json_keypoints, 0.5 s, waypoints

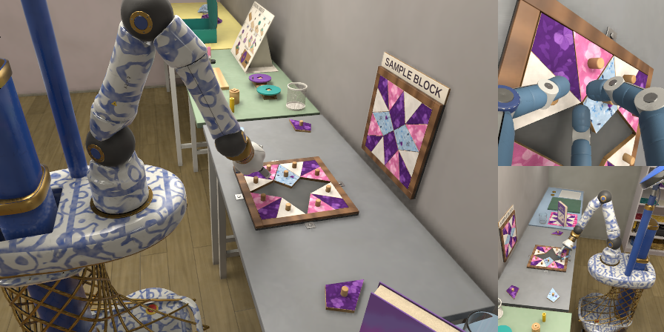R 449 45 65, 45 55 -70, 89 -22 40, 21, tips 0 -20 146, 12 7 144, -18 10 147. Base. Camera 166 -861 685, 23 81 -55, 97 -26 2
{"arm": {"points": [394.7, -20.7, 148.9, 431.3, 49.4, 56.3, 467.3, 40.6, 72.7], "thumb": [0.0, -20.1, 145.9], "index": [12.2, 7.0, 143.8], "middle": [-17.7, 10.5, 146.9]}, "base": [0.0, 0.0, 0.000]}

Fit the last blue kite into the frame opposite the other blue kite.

{"arm": {"points": [383.4, 156.7, 168.6, 433.1, 219.4, 76.3, 470.6, 198.8, 94.2], "thumb": [0.0, -20.8, 146.4], "index": [17.8, 10.0, 146.8], "middle": [-18.3, 10.9, 146.9]}}
